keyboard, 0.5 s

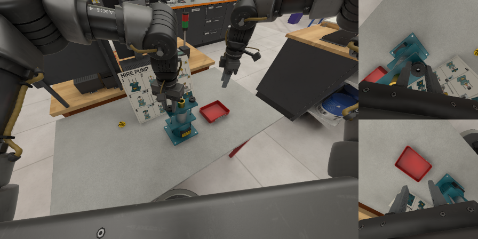R 217 348 496, 0 100 0, -15 0 -99, 44. L -41 377 350, 0 100 0, -93 0 36, 31. Base. Head -6 53. Camera 607, 0 79 61, 100 0 0

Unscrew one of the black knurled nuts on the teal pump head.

L> z15
